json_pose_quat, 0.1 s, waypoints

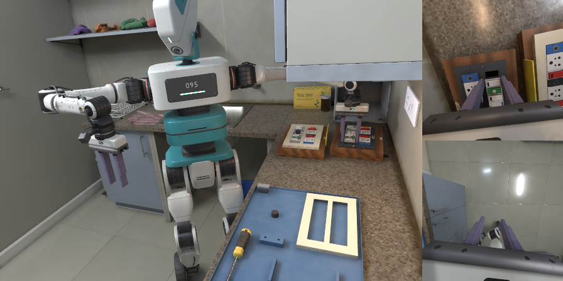R 420 -301 174, 0 0 -100, -61 -79 0, 46. L 157 684 59, 1 0 -100, -56 -83 -1, 49. Base. Camera 1340 -58 666, -92 8 -39, 14 98 -11
{"right": {"position": [0.420, -0.301, 0.174], "rotation": [0.001, -0.947, 0.320, 0.001], "gripper": 0.046}, "left": {"position": [0.157, 0.684, 0.059], "rotation": [0.003, -0.956, 0.293, -0.003], "gripper": 0.049}, "base": [0.000, 0.000, 0.000]}

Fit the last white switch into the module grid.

{"right": {"rotation": [0.002, -0.946, 0.325, 0.005]}, "left": {"position": [0.156, 0.684, 0.059], "rotation": [0.000, -0.956, 0.294, -0.002], "gripper": 0.050}}
